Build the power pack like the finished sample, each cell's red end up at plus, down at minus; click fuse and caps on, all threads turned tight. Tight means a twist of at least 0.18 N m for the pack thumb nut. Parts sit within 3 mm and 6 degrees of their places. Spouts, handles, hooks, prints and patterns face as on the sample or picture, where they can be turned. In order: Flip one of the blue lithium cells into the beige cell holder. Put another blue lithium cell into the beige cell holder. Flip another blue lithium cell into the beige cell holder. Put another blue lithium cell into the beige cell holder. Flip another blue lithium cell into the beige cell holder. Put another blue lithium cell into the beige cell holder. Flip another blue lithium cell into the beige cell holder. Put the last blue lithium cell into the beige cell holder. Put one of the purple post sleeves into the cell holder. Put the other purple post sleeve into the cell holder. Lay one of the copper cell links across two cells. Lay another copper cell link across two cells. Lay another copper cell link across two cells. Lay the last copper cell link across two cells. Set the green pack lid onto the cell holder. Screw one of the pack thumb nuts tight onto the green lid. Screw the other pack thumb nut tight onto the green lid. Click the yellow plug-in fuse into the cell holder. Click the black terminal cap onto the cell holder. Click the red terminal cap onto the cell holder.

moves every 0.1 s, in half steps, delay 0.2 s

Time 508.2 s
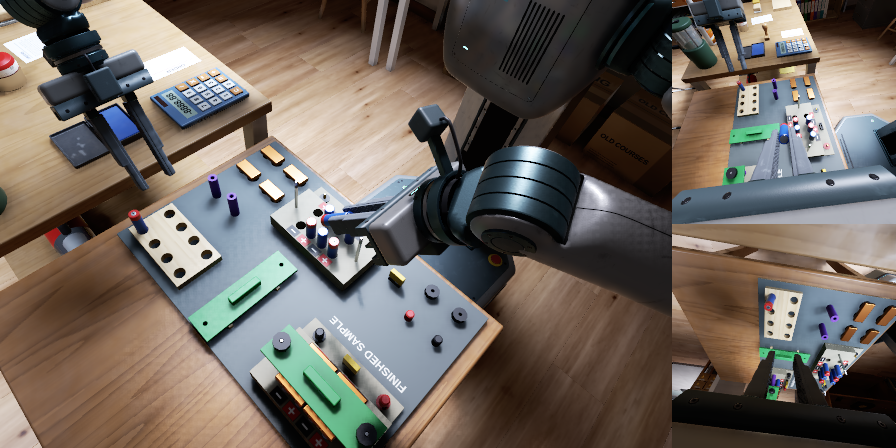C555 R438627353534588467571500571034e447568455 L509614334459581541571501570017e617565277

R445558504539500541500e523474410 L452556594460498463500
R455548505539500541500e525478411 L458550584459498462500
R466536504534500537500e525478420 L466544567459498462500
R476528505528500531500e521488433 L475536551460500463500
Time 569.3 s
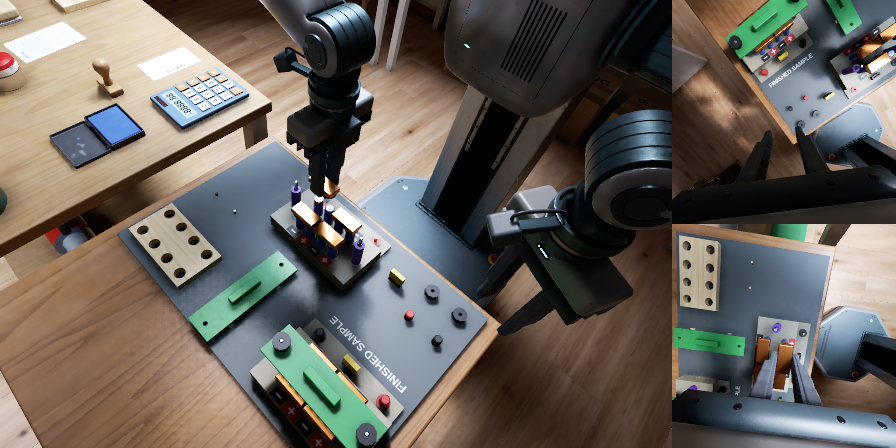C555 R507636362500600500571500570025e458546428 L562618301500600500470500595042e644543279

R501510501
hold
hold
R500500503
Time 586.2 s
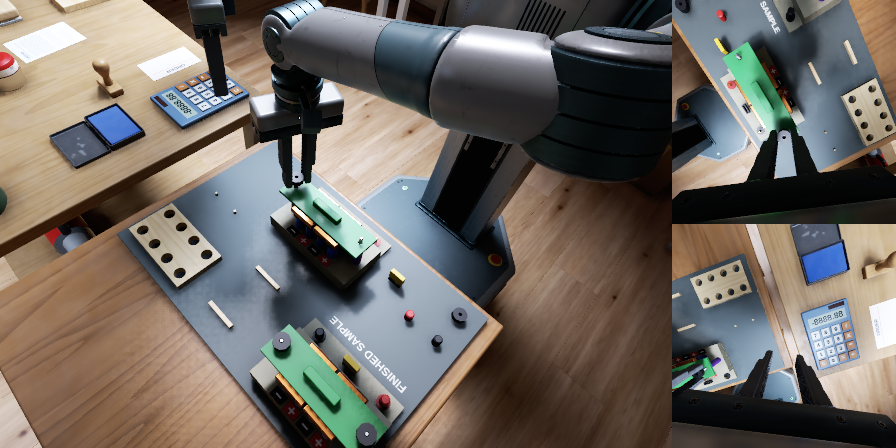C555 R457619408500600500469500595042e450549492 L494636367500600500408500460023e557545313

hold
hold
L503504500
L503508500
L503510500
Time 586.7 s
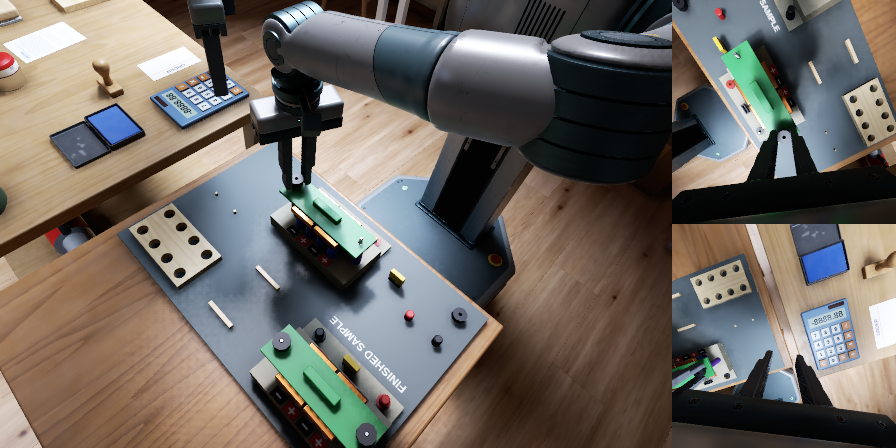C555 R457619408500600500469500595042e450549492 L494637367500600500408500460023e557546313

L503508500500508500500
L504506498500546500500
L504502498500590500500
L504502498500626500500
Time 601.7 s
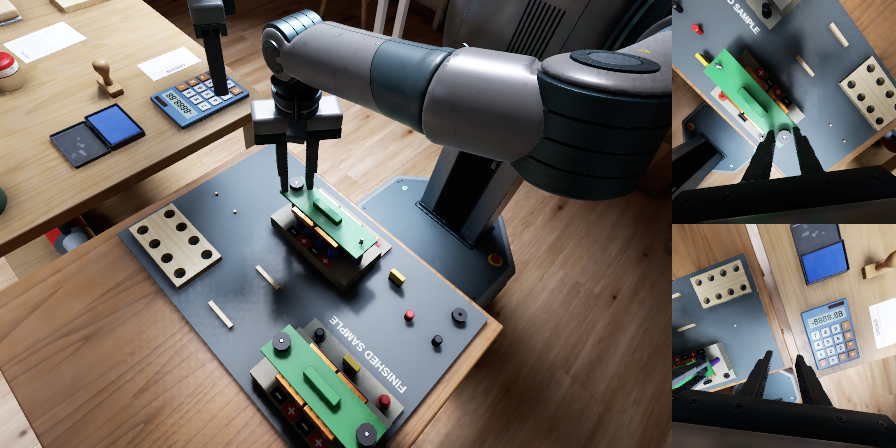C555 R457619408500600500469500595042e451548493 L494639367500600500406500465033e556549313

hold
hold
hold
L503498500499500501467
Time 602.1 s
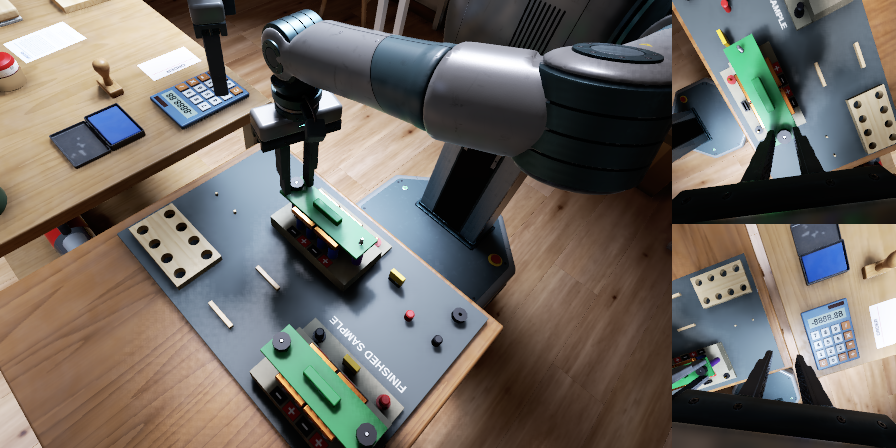C555 R457619408500600500469500595042e451548492 L494639367500600500411500454033e556548313

hold
hold
L503498500500500500500
L503498500500508500500
L503498500500546500500
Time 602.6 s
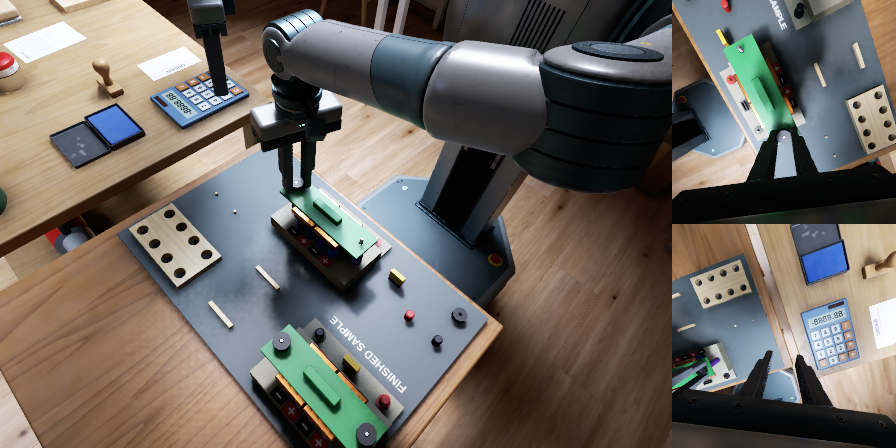C555 R457619408500600500469500595042e451548492 L494639367500600500411500454023e556548313

L503498500500590500500
L503498500500628500500
L503498500500646500500
L503498500500654500500
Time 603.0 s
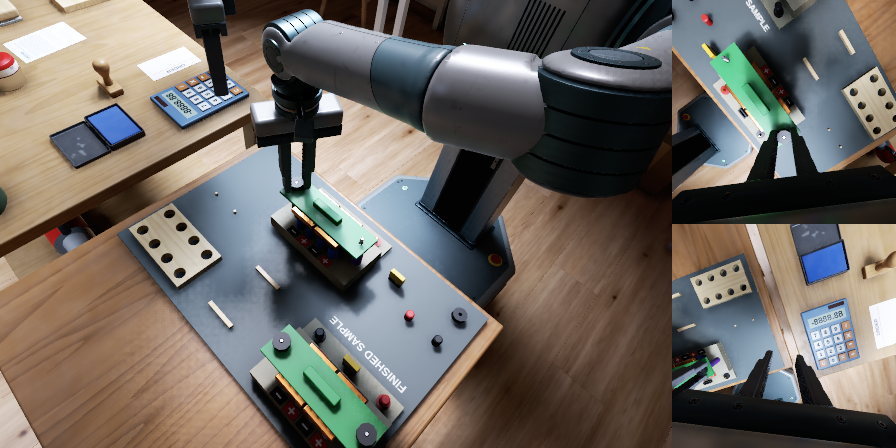C555 R457619408500600500469500595042e451548492 L494639367500600500401500487023e556550312

L503498500500656500500
L504498501500656500500
L504498501500658500500e499516499
L506498500499658499500
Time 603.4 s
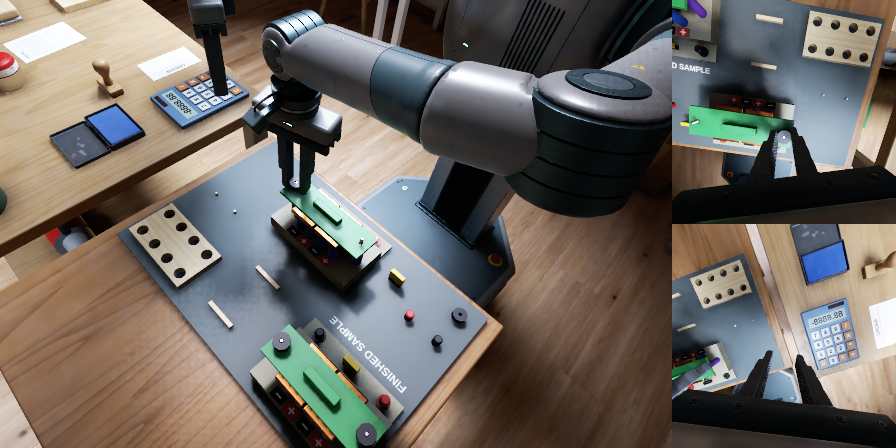C555 R457619408500600500469500595042e451548493 L494639367500600500423500564023e557554311

L506498500499658499500
L506498500499656501500
L504498498500656500500
L504498498500656500500
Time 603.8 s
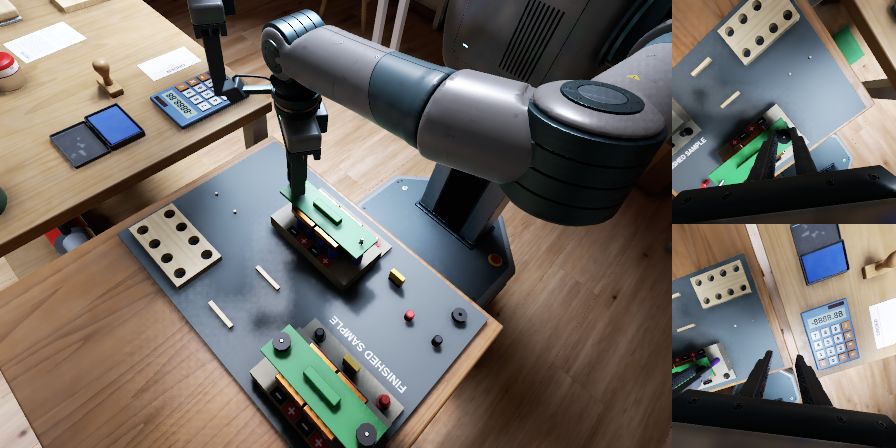C555 R457619408500600500469500595042e451549493 L494639367500600500496500600023e557556311

L504498498500658500500
L504498498500658500500
L504498498499658501500
L504498498499658501500e497512500
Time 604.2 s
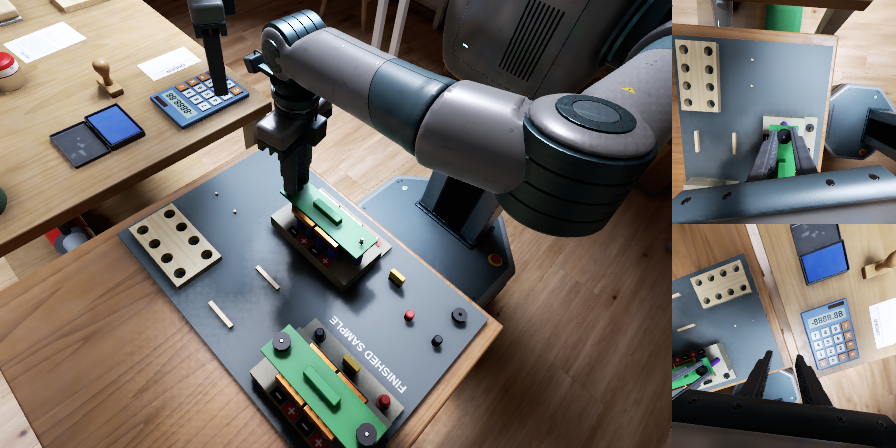C555 R457619408500600500469500595042e451549493 L494639367500600500571500570023e557559310

L504498498499656501500
L504498498500656500500
L504498498500656500500
L504498498500658500500
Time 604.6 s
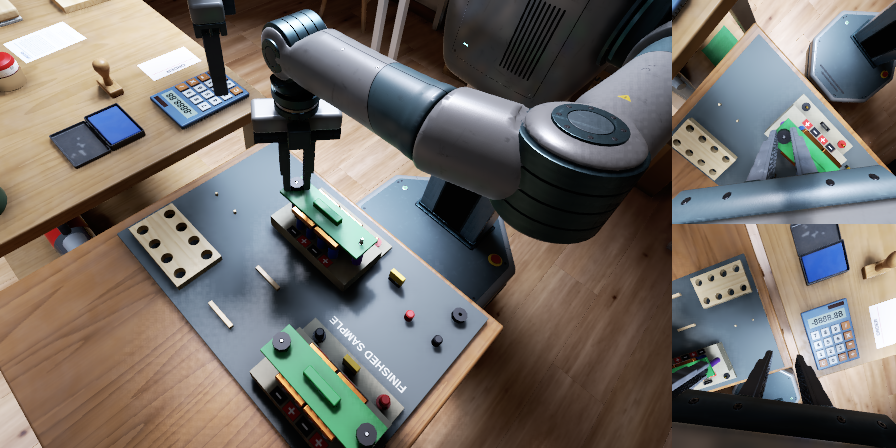C555 R457619408500600500469500595042e451548492 L494639367500600500600500495023e557561310

L504498498500658500500
L503498497500658500500
L503498497500658500500
L503498497500656500500
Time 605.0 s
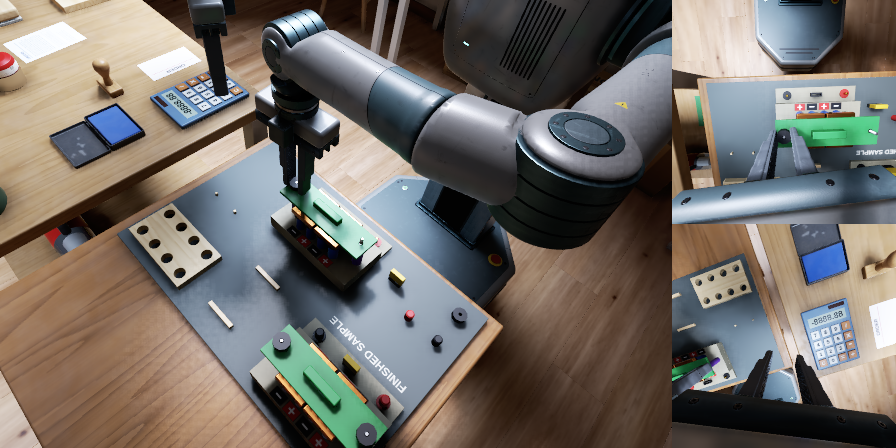C555 R457619408500600500469500595042e451548492 L494639367500600500563500423023e557563309

L501498499500656500500e500506500
L503498500500656500500
L503498500500650500500
L503498500500612500500
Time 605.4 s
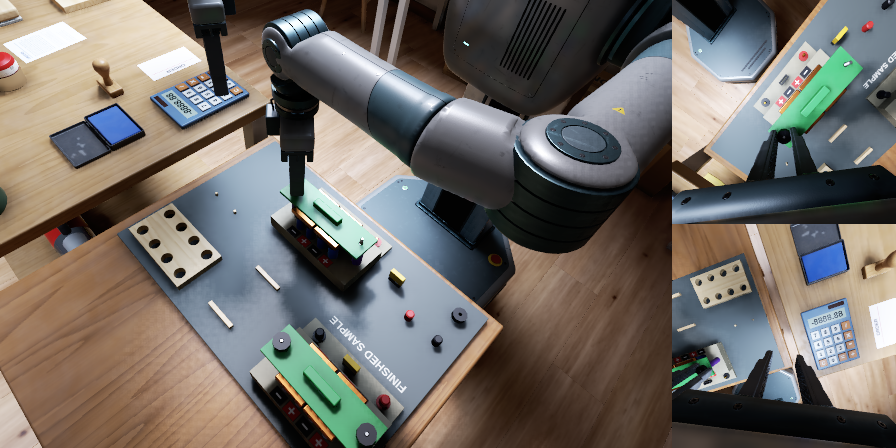C555 R457619408500600500469500595042e451548492 L494639367500600500486500401023e557564309

hold
hold
hold
hold
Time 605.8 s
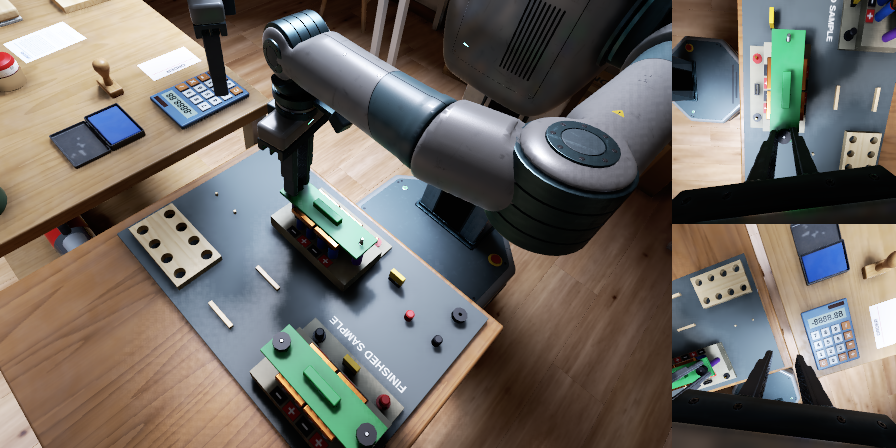C555 R457619408500600500469500595042e451548492 L494639367500600500442500419023e557565309

hold
L503498500500502500510
hold
hold
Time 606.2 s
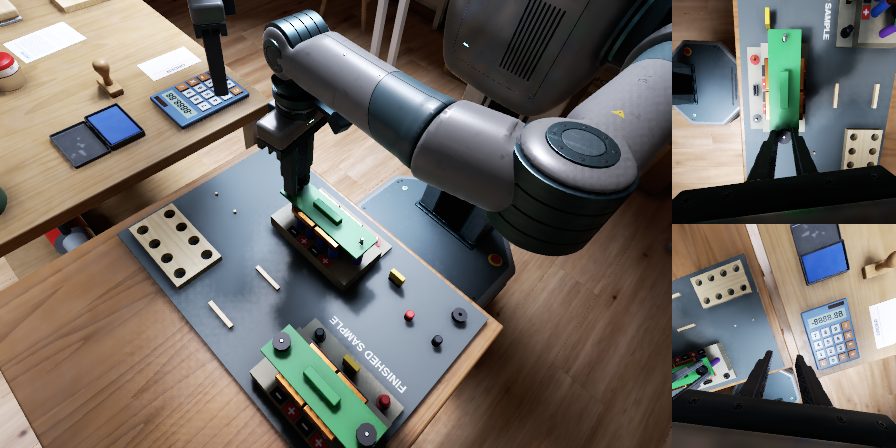C555 R457619408500600500469500595042e451548492 L494639367500600500441499419033e557565309

hold
L503498500500492500500
L503498500500452500500
L503498500500408500500
L503498500500372500500
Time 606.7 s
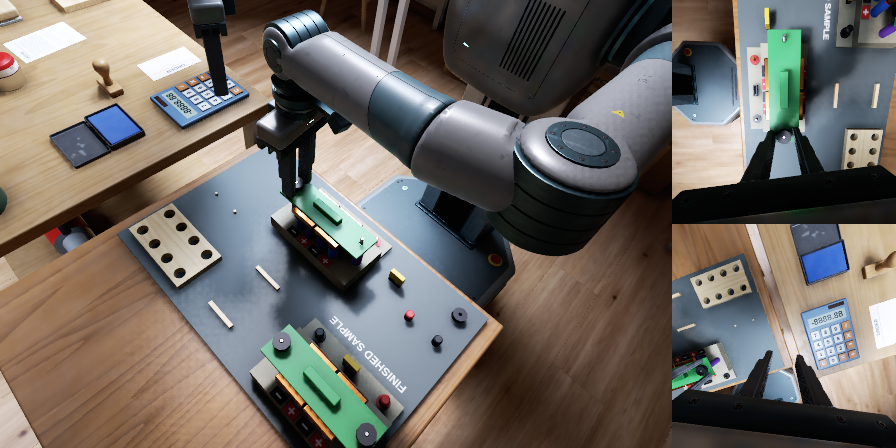C555 R457619408500600500469500595042e451548493 L495639367500600500445500417033e557565309

L503498500500354500500e497494503
L503498500501346501500
L503498500501344501500
L503498500501342501500
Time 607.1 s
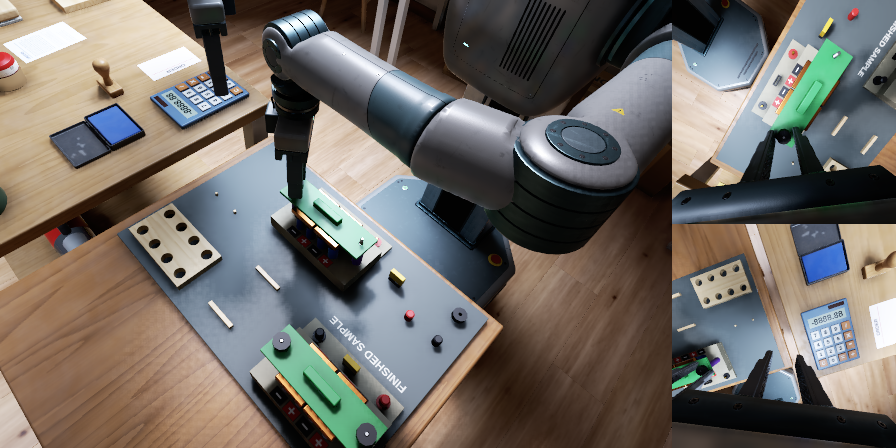C555 R457619408500600500469500595042e451548492 L494639367500600500512500401033e557564309

L503498500500342500500e500488503
L503498500500342500500
L503498500500344500500
L501496501500344500500
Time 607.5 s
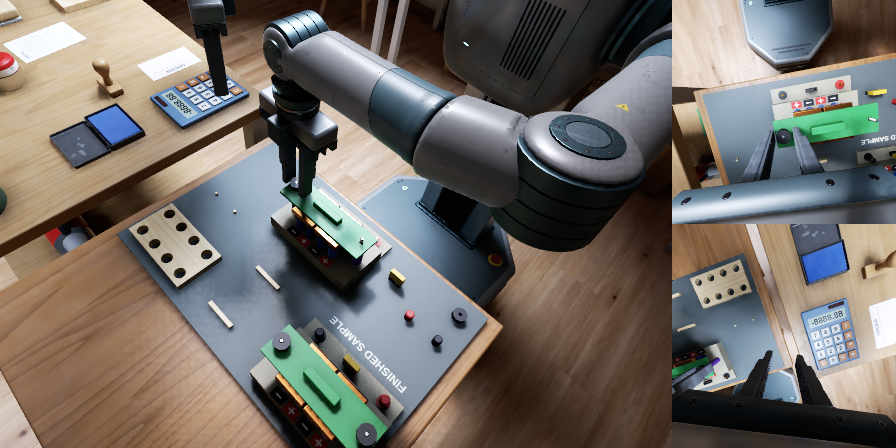C555 R457619408500600500469500595042e451549493 L495639367500600500582500442033e557562309

L503498500500344500500
L503498500500342500500
L503498500501342501500
L503498500501342501500
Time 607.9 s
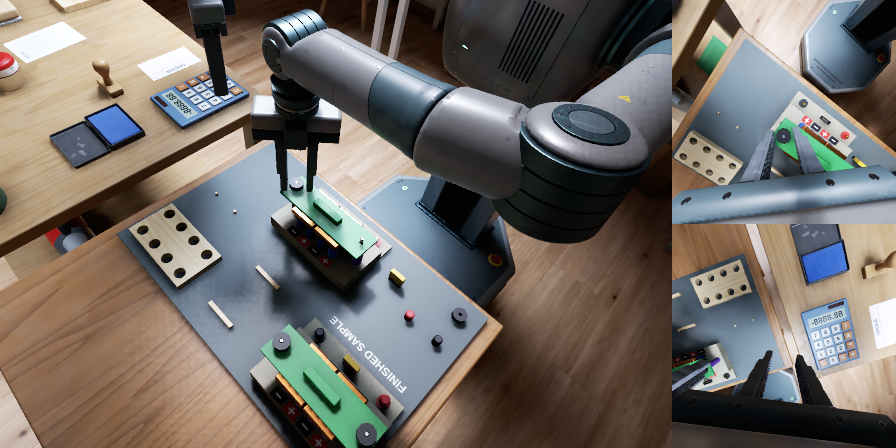C555 R457619408500600500469500595042e451549493 L495639367500600500598500522033e557561310

L503498500501344501500
L503498500500344500500e499480504
L503496500500344500500
L501496501500342500500
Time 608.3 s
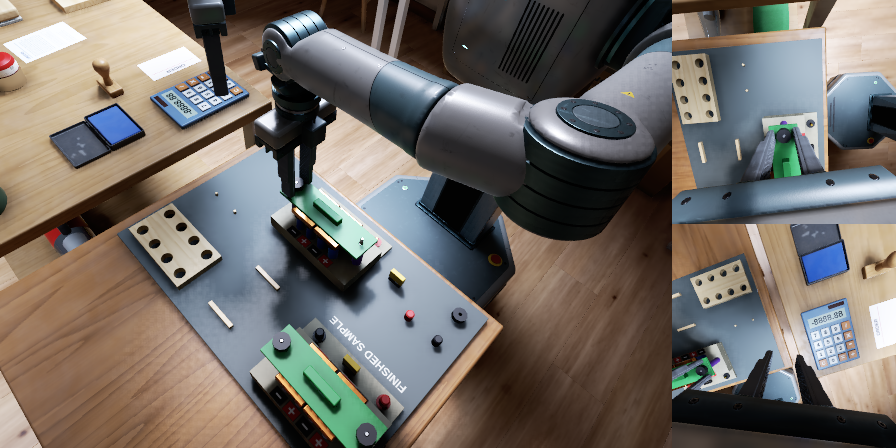C555 R457619408500600500469500595042e451549493 L495639367500600500550500587033e557559310

L501498501500342500500
L503498500500342500500
L503498500500342500500
L503498500500344500500
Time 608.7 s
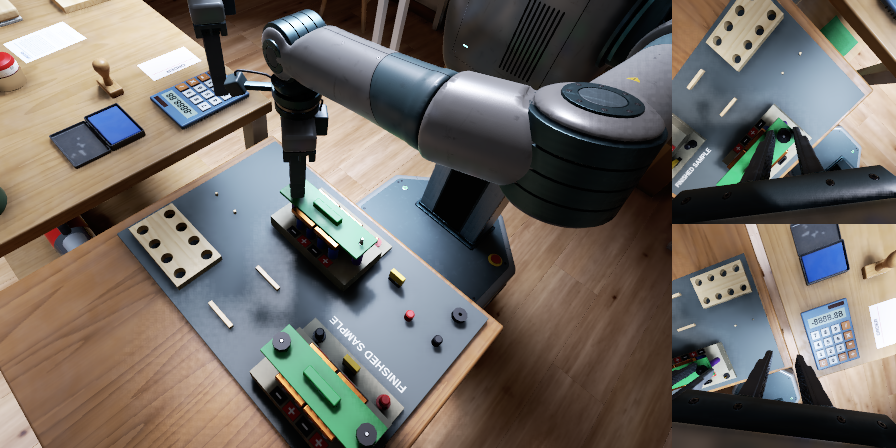C555 R457619408500600500469500595042e451549493 L494639367500600500469500595033e557555311

L503498500500344500500
L503498500500344500500
L503498500500342500500
L503498500500342500500
